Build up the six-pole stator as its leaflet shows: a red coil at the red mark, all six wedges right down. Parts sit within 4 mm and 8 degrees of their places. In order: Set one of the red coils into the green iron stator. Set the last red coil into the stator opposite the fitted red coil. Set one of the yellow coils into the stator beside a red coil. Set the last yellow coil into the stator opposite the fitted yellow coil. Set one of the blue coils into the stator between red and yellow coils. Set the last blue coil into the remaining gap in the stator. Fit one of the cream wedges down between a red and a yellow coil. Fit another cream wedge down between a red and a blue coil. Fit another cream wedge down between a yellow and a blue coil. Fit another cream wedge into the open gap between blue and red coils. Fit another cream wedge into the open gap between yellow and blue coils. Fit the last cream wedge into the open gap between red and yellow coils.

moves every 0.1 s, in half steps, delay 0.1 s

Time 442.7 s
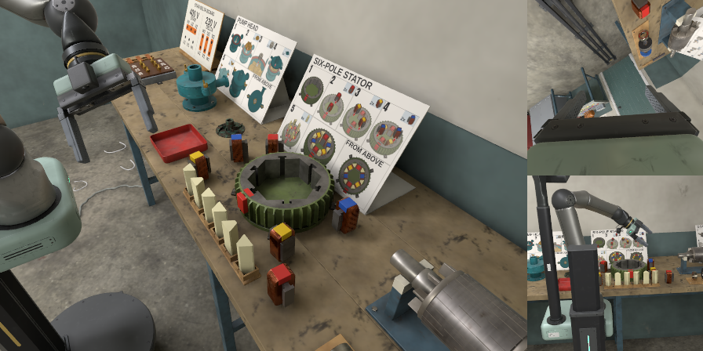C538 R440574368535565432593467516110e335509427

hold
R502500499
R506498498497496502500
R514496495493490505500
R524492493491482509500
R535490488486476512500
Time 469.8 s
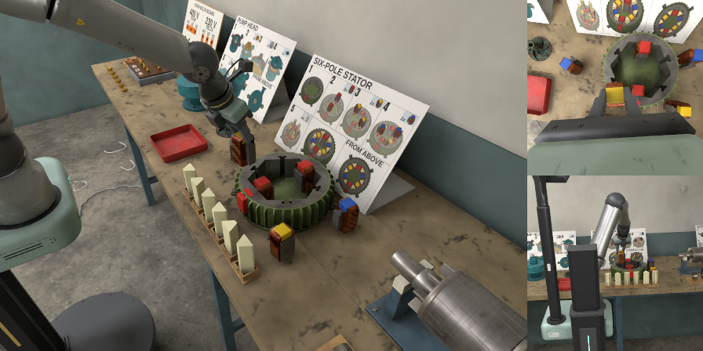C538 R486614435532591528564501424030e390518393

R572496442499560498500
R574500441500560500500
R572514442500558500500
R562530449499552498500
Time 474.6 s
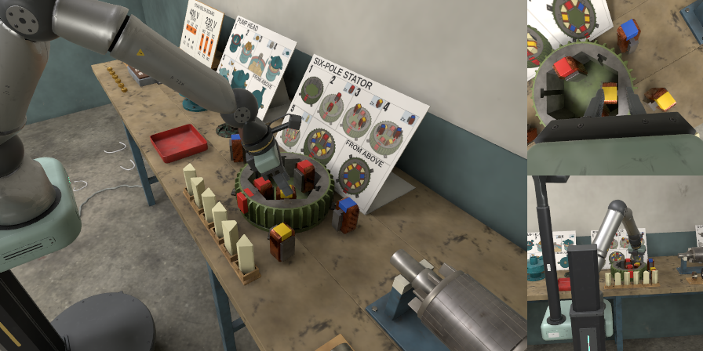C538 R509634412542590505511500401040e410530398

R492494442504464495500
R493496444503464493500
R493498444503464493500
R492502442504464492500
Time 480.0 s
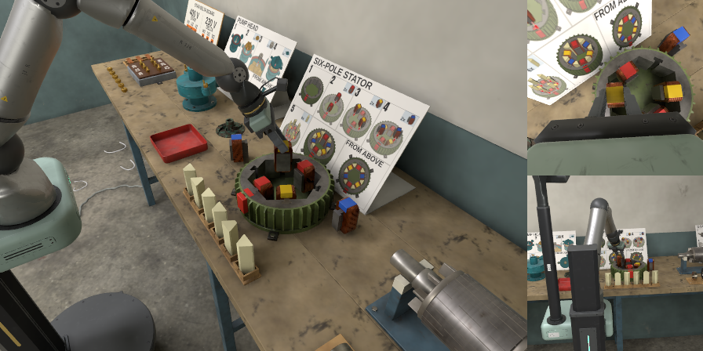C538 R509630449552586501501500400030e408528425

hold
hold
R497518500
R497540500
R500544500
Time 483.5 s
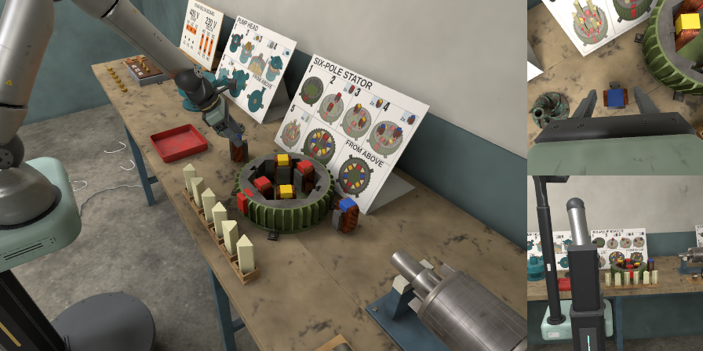C538 R477644482551586504508500400068e392527453

R500508500
hold
hold
R500500500500500500460
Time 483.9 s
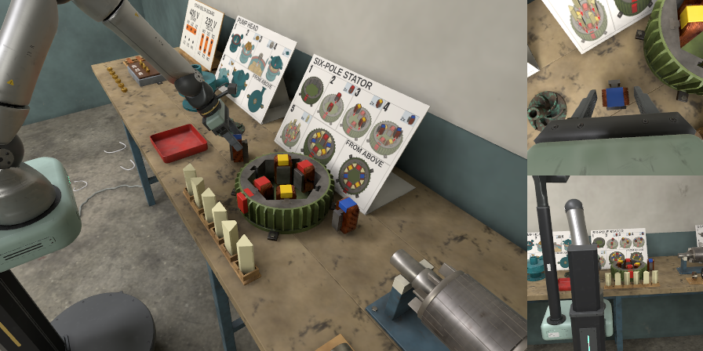C538 R477646482552586504508500400068e392528455

R500500500500500500460
R500500500500500500460
R500500500500500500490
R500500500500500500490
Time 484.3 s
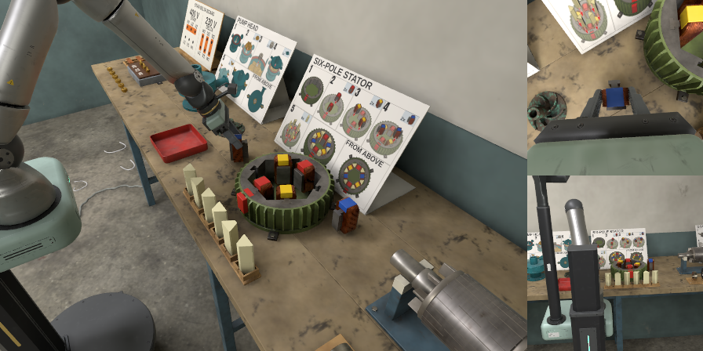C538 R477646482552586504508500400048e392528455

R500500500500500500490
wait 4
R500466500500502500500
R502430499500506500500
R503400498502510499500
R504392492502514499500
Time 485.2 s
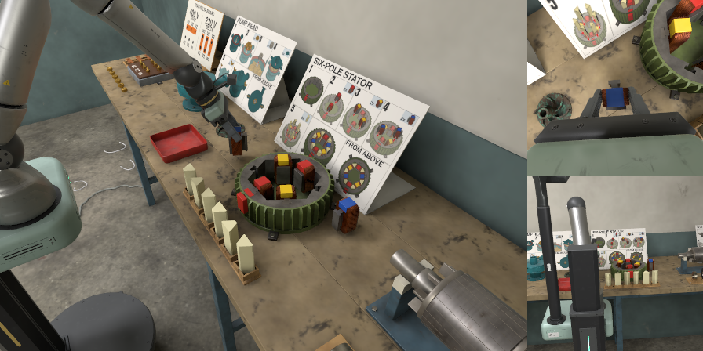C538 R477637481551586502504500400048e391525450

R518398477502516499500
R535412459500518497500
R551442440500520497500
R559468427502520499500
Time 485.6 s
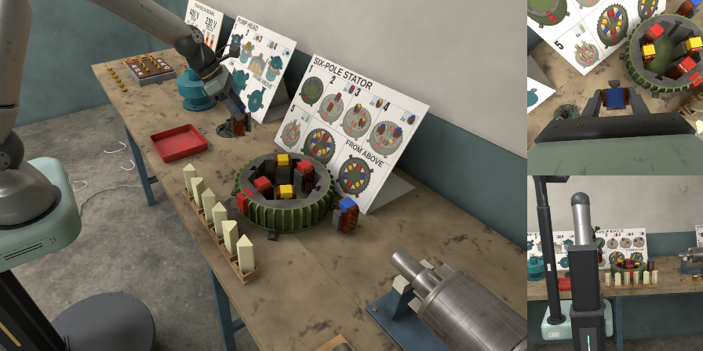C538 R482618474551586495491500400048e386519440

R565486418500520500500
R565492418499518498500
R563494419499518498500
R563494419500520500500
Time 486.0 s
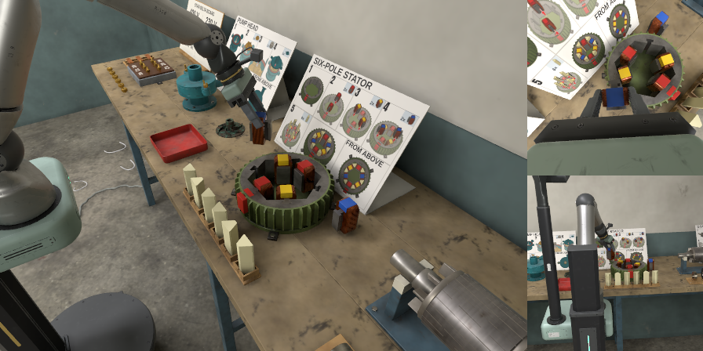C538 R497616457550586488476500403048e393521437

R563494419502520499500e544522479
R562494420500518497500e546524478
R562496420499518498500e545526481
R561500423499518498500
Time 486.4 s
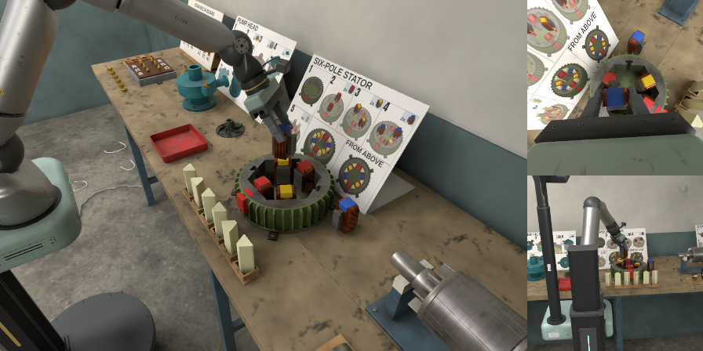C538 R511616439547586481462500407048e402526433

R559514427499516498500
R549526437500514500500
R528536463500508500500
R508536487500504497500
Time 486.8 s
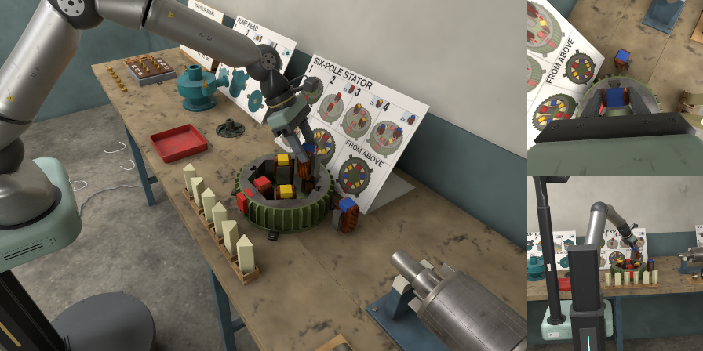C538 R524621423544586475451500413048e414534429

R498520501
hold
hold
hold
hold
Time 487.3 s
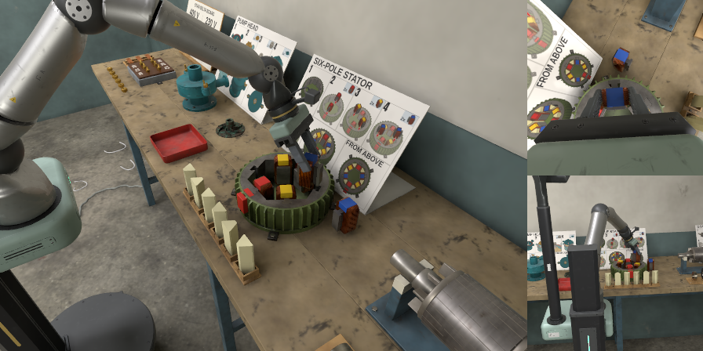C538 R524626423545586475450501413048e416536430

hold
R498504501497500500500
R500512503
R500516503
R498514501
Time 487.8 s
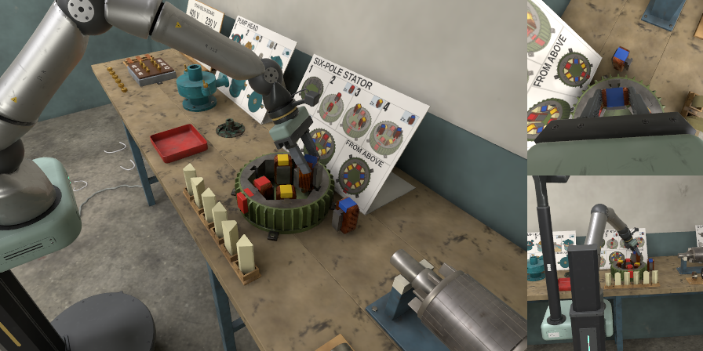C538 R524628423545585474450499413048e417537431

R498516501
R498516501
R498508501
hold
